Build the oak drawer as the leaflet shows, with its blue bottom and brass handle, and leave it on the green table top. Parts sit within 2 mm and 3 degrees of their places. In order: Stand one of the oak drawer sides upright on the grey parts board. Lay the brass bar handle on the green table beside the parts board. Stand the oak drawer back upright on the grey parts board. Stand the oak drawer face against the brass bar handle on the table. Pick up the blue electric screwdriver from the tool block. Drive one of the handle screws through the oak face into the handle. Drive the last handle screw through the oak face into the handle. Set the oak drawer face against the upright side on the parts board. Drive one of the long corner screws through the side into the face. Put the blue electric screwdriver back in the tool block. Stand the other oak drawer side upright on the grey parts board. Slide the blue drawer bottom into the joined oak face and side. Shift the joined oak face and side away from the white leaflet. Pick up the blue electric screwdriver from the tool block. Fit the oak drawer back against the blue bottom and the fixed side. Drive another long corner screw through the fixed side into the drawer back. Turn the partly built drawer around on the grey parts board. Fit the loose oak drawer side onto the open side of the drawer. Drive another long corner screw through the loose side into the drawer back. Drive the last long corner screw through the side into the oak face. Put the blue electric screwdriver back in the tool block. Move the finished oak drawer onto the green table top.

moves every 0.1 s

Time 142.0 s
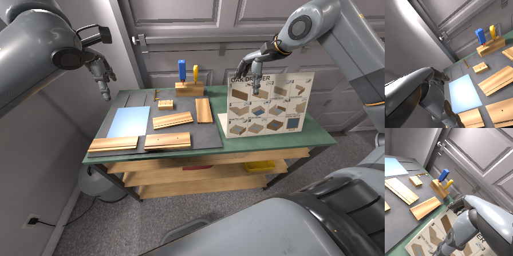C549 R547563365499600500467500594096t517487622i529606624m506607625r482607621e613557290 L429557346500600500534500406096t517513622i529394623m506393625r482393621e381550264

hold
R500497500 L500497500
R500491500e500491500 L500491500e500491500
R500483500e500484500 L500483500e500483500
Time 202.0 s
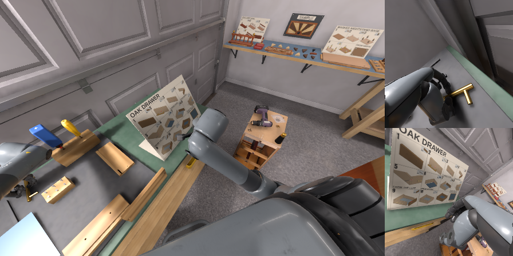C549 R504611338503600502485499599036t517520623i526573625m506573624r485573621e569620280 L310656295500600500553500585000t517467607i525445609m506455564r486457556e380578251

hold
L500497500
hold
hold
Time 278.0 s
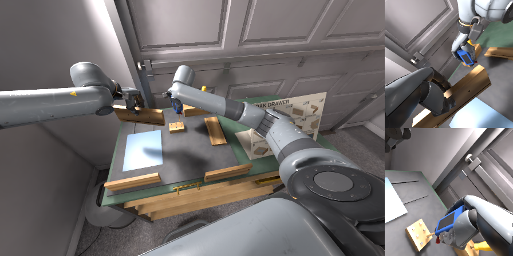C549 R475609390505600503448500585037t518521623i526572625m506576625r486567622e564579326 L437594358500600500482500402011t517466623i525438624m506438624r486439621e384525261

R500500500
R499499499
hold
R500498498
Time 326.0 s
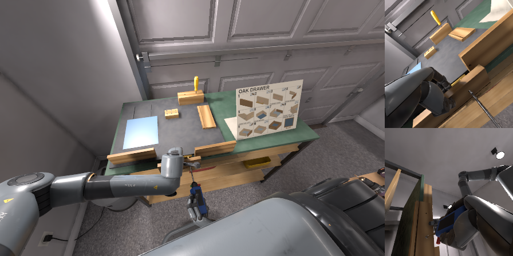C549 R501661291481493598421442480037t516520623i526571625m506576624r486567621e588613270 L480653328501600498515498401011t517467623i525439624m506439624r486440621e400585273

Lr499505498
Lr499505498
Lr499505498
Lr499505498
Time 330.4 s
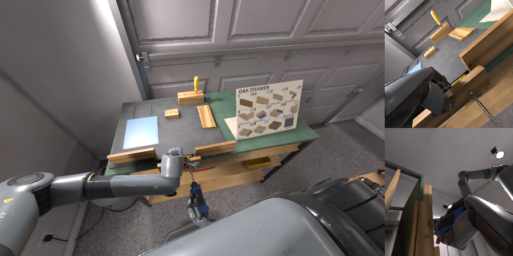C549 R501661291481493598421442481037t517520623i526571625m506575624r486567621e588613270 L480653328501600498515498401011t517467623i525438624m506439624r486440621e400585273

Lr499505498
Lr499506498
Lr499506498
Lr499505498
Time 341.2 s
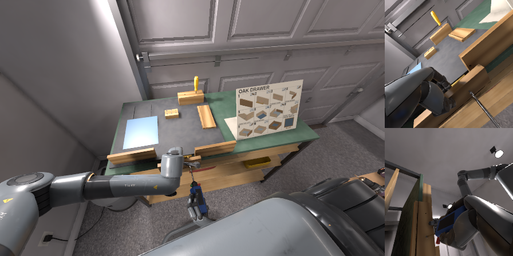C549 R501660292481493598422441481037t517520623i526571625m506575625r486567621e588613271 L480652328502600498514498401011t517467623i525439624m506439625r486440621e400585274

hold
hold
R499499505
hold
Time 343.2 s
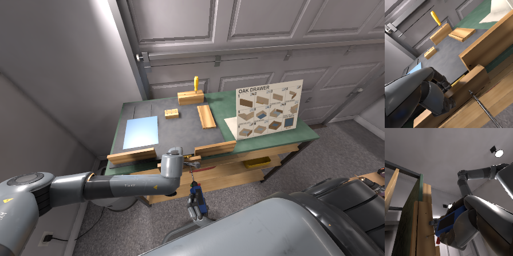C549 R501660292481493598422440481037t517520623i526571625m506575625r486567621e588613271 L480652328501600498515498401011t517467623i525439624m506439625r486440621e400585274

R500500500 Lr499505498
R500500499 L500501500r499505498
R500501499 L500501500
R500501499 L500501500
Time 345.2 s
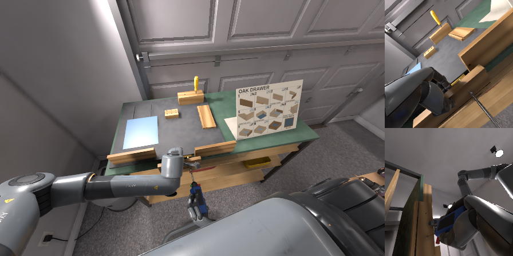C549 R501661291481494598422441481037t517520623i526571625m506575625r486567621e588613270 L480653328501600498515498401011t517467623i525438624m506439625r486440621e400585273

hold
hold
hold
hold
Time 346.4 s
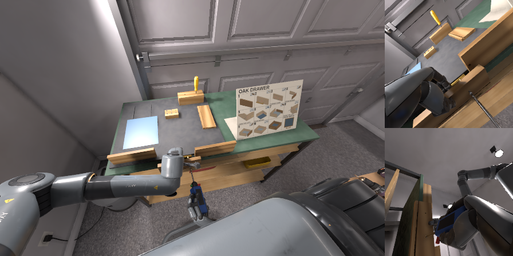C549 R501661291481494598422441481037t517520623i526571625m506575625r486567621e588613271 L480653328501600498515498401011t517467623i525438624m506439625r486440621e400585273

R500501505
R500501504
R500501504
R499501505 Lr499505499
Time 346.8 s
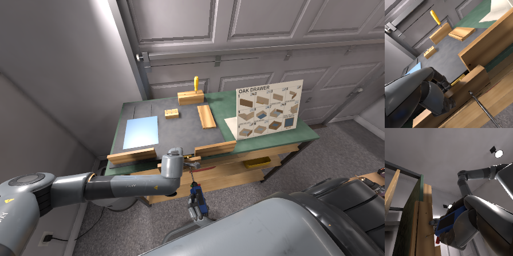C549 R502661291480493598422441480037t517520623i526571625m506575625r486567621e588613270 L480653328501600498515498401011t517467623i525438624m506439625r486440621e400585273

R498501504 Lr499505499
R498500504 Lr499505498
R498499504 Lr499506498
R498499504
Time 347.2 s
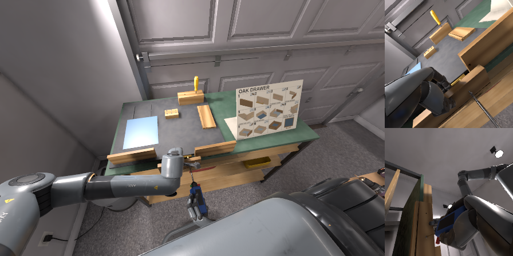C549 R501661291481493598422441481037t517520623i526571625m506575625r486567621e587613270 L480653328501600498515498401011t517467623i525438624m506439625r486440621e400585273

R498498504 Lr499505498
R498498504
R499498505
R499498505 Lr499505498
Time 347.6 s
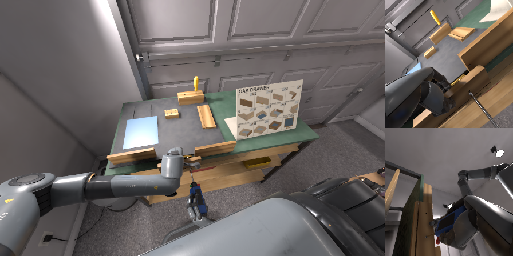C549 R501661291481494598422440481037t517520623i526571625m506575625r486567621e587613270 L480653328501600498515498401011t517467623i525438624m506439625r486440621e400585273

R500497504 Lr499505499
R500498505500500501500 Lr499505499
R500499505 Lr499505498
R500500504t505543484m499480493r499499499 Lr499506498
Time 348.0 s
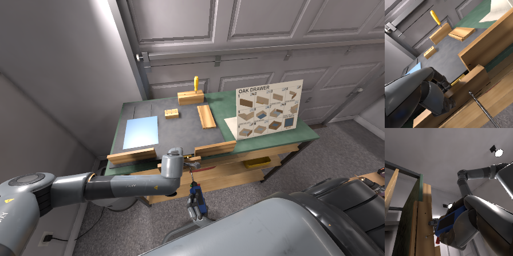C549 R501660292481493598422440481037t517520623i526571625m506575625r486567621e588613270 L480653328501600498515498401011t517467623i525438624m506439625r486440621e400585273

R500501504
Lr499505498
hold
hold
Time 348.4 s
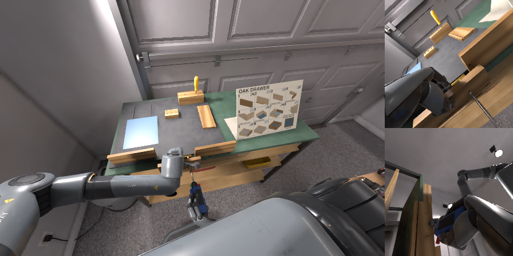C549 R501661291481493598422440481037t517520623i526571625m506575625r486566621e587613270 L480653328501600498515498401011t517467623i525438624m506439625r486440621e400585273

Lr499505498
Lr499505499
R499499505 Lr499505499
Lr499505498
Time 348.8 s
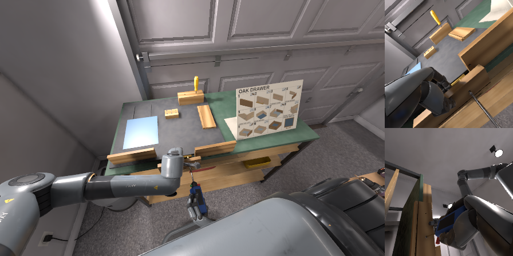C549 R501661292481493598422440481037t517520623i526571625m506575625r486566621e587613270 L480653328501600498515498401011t517467623i525438624m506439625r486440621e400585273

Lr499506498
hold
Lr499505498
R500499504t505543483m499480493r499500500
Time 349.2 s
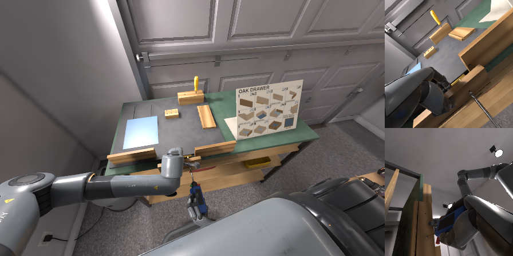C549 R501661292481493598422440481037t517520623i526571625m506575625r486566621e587613270 L480653328501600498515498401011t517467623i525438624m506439625r486440621e400585273

hold
hold
R499500505 Lr499505498
Lr499505498
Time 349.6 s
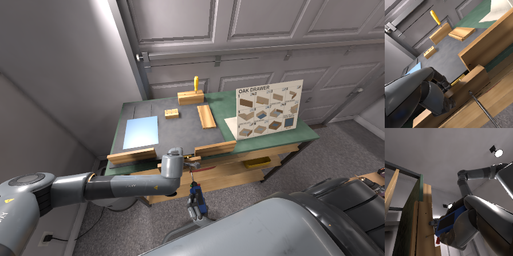C549 R501661292481493598422440481037t517520623i526571625m506575625r486567621e587613271 L480653328501600498515498401011t517467623i525438624m506439625r486440621e400585273

Lr499505499
R500499504 Lr499505499
Lr499505498
Lr499506498
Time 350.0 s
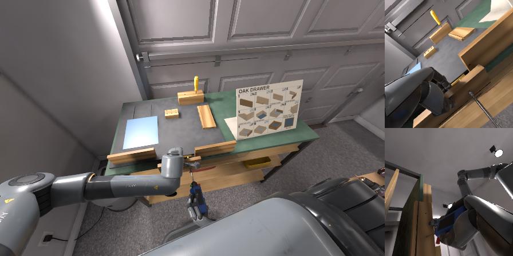C549 R501661292481493598422440481037t517520623i526571625m506575625r486567621e587613270 L480653328501600498515498401011t517467623i525438624m506439625r486440621e400585273

hold
R500499505 Lr499505498
hold
R499499506
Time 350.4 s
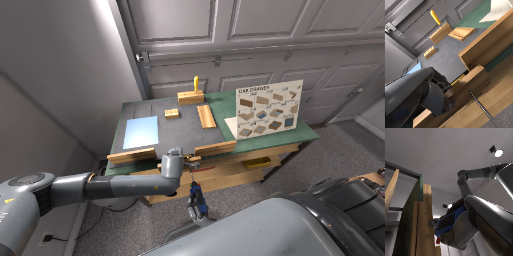C549 R501661292481493598422440481037t517520623i526571625m506575625r486567621e587613271 L480653328501600498515498401011t517467623i525438624m506439625r486440621e400585273

Lr499505498
Lr499505499
Lr499505499
R499499507 Lr499505498
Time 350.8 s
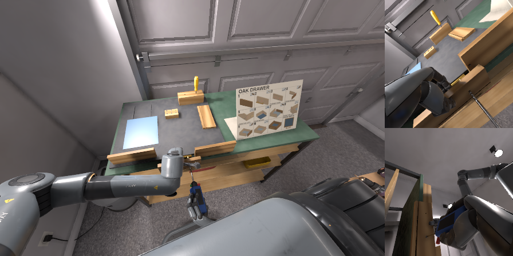C549 R501661292481493598422440481037t517520623i526571625m506575625r486567621e587613271 L480653328501600498515498401011t517467623i525438624m506439625r486440621e400585274

Lr499506498
hold
Lr499505498
hold
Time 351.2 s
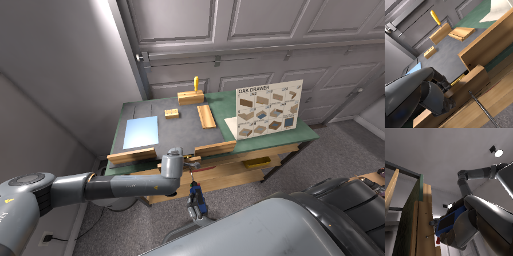C549 R501661292481493598422440481037t516520623i526571625m506575625r486567621e587613271 L480653328501600498515498401011t517467623i525438624m506439625r486440621e400585274

Rt506543483m499480492r499500500
hold
Lr499505498
Lr499505498
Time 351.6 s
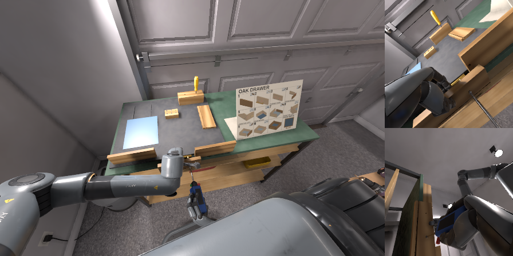C549 R501661292481493598422440481037t516520623i526571625m506575624r486567621e587613271 L480653328501600498515498401011t517467623i525438624m506439625r486440621e400585274

Lr499505499
Lr499505499
R499499507 Lr499505498
Rm499480493r499500501 Lr499506498
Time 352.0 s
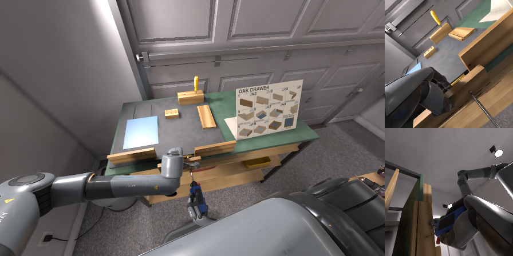C549 R501661292481493598422440481037t516520623i526571625m506575624r486567621e587613271 L480653328501600498515498401011t517467623i525438624m506439625r486440621e400585274

hold
Rm499480493r499500500 Lr499505498
hold
hold
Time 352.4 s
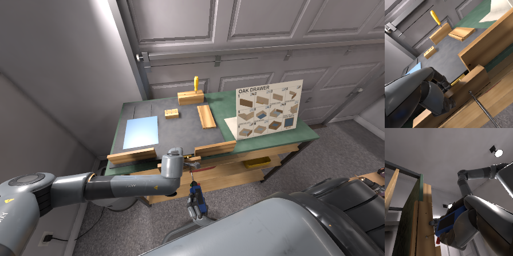C549 R501661292481493598422440481037t516520623i526571625m506575624r486567621e587613271 L480653328501600498515498401011t517467623i525438624m506439625r486440621e400585274

Lr499505498
Lr499505499
Lr499505499
Lr499505498
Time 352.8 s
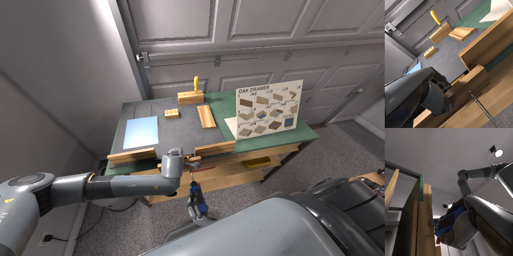C549 R501661292481493598422440481037t516520623i526571625m506575624r486567621e587613271 L480653328501600498515498401011t517467623i525438624m506439625r486440621e400585274

Rt507543483m499480493r499500500 Lr499506498
Rm499480493r499500500
Rm499480493r499500500 Lr499505498
Rm499480493r499500500
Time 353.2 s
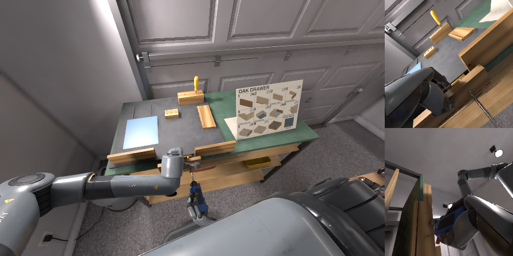C549 R501661292481493598422440481037t517520623i526571625m506575624r486567621e587613271 L480653328501600498515498401011t517467623i525438624m506439625r486440621e400585274

R499499507m499480493r499500500
Rm499480493r499500500
Rm499480493r499500500 Lr499505498
Rm499480493r499500500 Lr499505498
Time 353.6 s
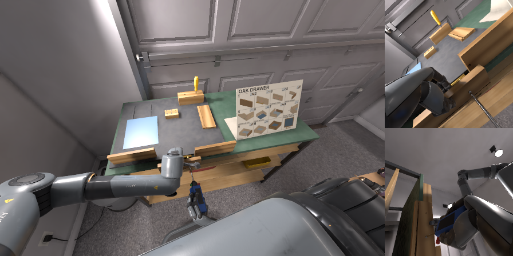C549 R501661292481493598422440481037t517520623i526571625m506575624r486567621e587613271 L480653328501600498515498401011t517467623i525438624m506439625r486440621e400585274

Rt506543483m499480493r499500500 Lr499505499
Rm499480493r499500500 Lr499505499
Rm499480493r499500500 Li498524489r499505498
Rm499480493r499500500 Lr499506498
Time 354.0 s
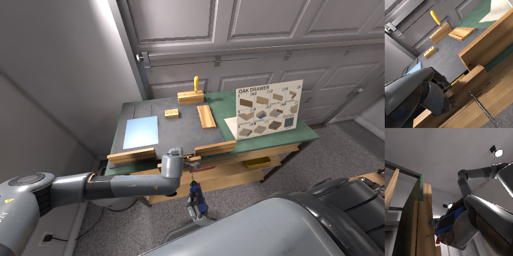C549 R501661292481493598422440481037t517520623i526571625m506575624r486567621e587613271 L480653328501600498515498401011t517467623i525438624m506439625r486440621e400585274

Rm499480493r499500500
Rm499480493r499500500 Lr499505498
R499500506499501501500m499480493r499500500
Rm499480493r499500500
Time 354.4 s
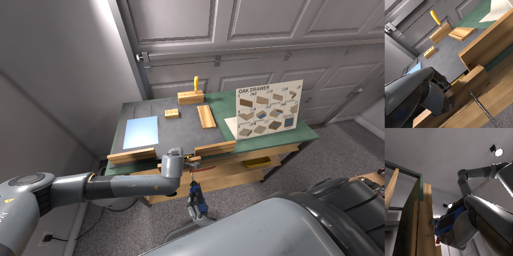C549 R501661292481494598423439481037t517520623i526571625m506575624r486567621e587613271 L480653328501600498515498401011t517467623i525438624m506439625r486440621e400585274

R499499507m499480493r499500500
Rm499480493r499500500 Lr499505499
Rm499480493r499500500 Lr499505499
Rm499480493r499500500 Lr499505498
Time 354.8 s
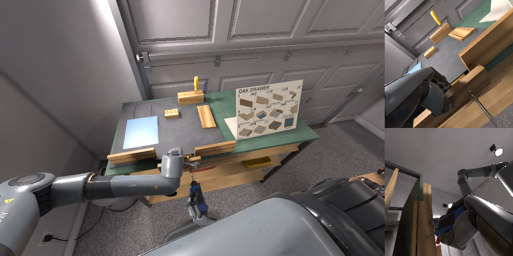C549 R501661293481494598423439481037t517520623i526571625m506575624r486567621e587614271 L480653328501600498515498401011t517467623i525438624m506439625r486440621e400585274

Rm499480493r499500501 Lr499506498
Rm499480493r499500501
Rm499480493r499500500 Lr499505498
Rm499480493r499500500 Lr499505498
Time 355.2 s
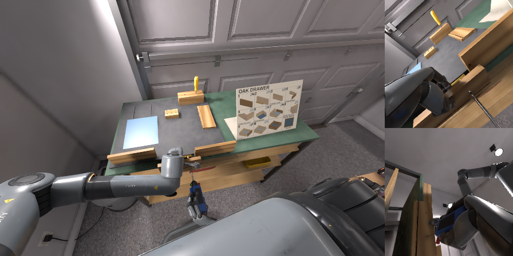C549 R501661293481494598423439481037t517520623i526571625m506575624r486567621e587614271 L480653328501600498514498401011t517467623i525438624m506439625r486440621e400585274

Rm499480493r499500500 Lr499505498
Rm499480493r499500500
Rm499480493r499500500
Rm499480493r499500500
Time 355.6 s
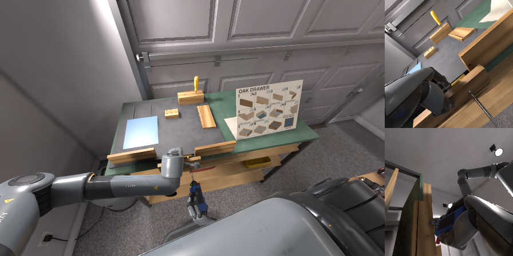C549 R501661293481494598423439481037t517520623i526571625m506575624r486567621e587614271 L480653328501600498514498401011t517467623i525438624m506439625r486440621e400585274

Rm499480493r499500500
Rm499480493r499500500
R499500507m499480493r499500500
Rm499480493r499500500
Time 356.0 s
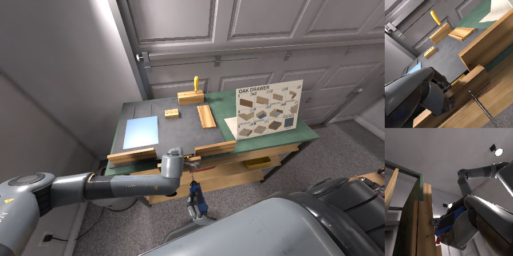C549 R501661293481494598423439481037t517520623i526571625m506575624r486567621e587614271 L480653328501600498514498401011t517467623i525438624m506439625r486440621e400585274

Rm499480493r499500500
Rm499480493r499500500
Rm499480493r499500500
Rm499480493r499500500
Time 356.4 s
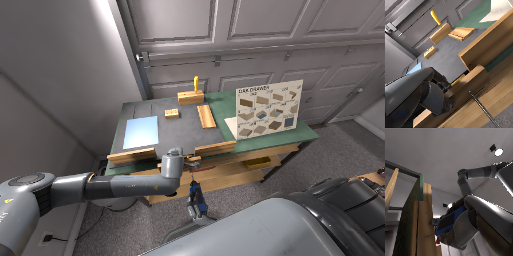C549 R501661293481494598423439481037t517520623i526571625m506575624r486567621e587614271 L480653328501600499514498401011t517467623i525438624m506439625r486440621e400585273

Rm499480493r499500500
Rm499480493r499500500
Rm499480493r499500500
Rm499480493r499500500
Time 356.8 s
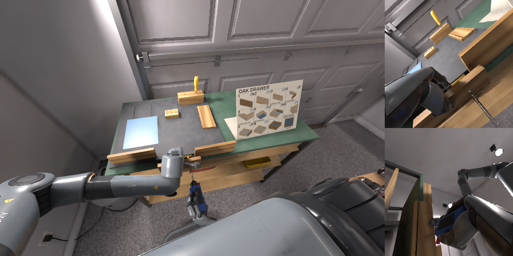C549 R501661293481494598423439481037t517520623i526571625m506575624r486567621e587614271 L480653328501600499514498401011t517467623i525438624m506439625r486440621e400585273

Rm499480493r499500500
Rm499480493r499500500
R500499507m499480493r499500500
Rm499480493r499500500
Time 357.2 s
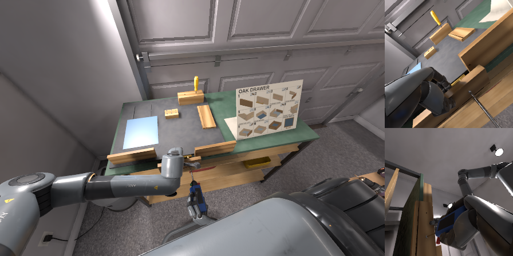C549 R501661293481494598423439481037t516520623i526571625m506575624r486567621e587614271 L480653328501600499514498401011t517467623i525438624m506439625r486440621e400585274

Rm499480493r499500500
Rm499480493r499500500 Lm500515493r499505499
Rm499480493r499500500 Lr499505499
Rm499480493r499500500 Lr499505498
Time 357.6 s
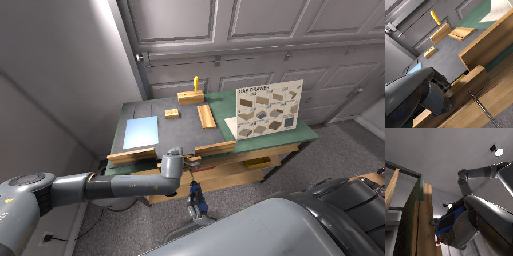C549 R501661293481494598423440481037t516520623i526571625m506575624r486567621e587613271 L480653328501600499514498401011t517467623i525438624m506439625r486440621e400585274

Rm499480493r499500500 Lr499505498
Rm499480493r499500500
Rm499480493r499500500 Lr499505499
Rm499480493r499500500 Lr499505499
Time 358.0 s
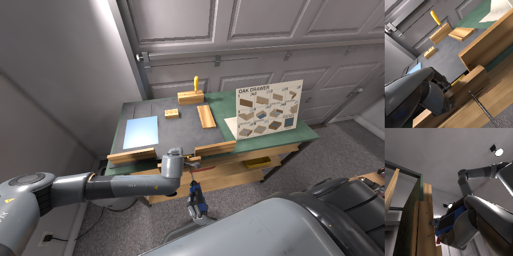C549 R501661293481494598423440481037t516520623i526571625m506575624r486567621e587613271 L480653328501600499514498401011t517467623i525438624m506439625r486440621e400585274

Rm499480493r499500500 Lr499505498
Rm499480493r498500500 Lr499505498
Rm499480493r498500500
Ri498471489m499480493r498500500
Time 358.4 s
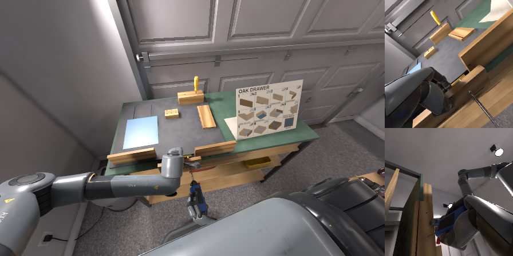C549 R501661293481494598423440481037t516520623i526571625m506575624r486567621e587613271 L480653328501600499514498401011t517467623i525438624m506439625r486440621e400585274

Rm499480493r498500500
Rm499480493r498500500
Rm499480493r498500500
Rt508543483m499480493r498500500 Lr499505499
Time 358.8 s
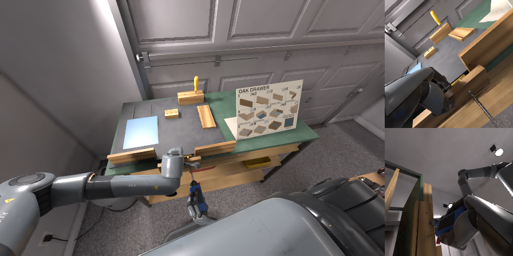C549 R501661293481494598423440481037t516520623i526571625m506575624r486568621e587613271 L480653328501600499514498401011t517467623i525438624m506439625r486440621e400585274

Rm499480493r498500500 Lr499505499
Rm499480493r498500500 Lr499505498
Rm499480493r498500500 Lr499505498
Rm499480493r498500500
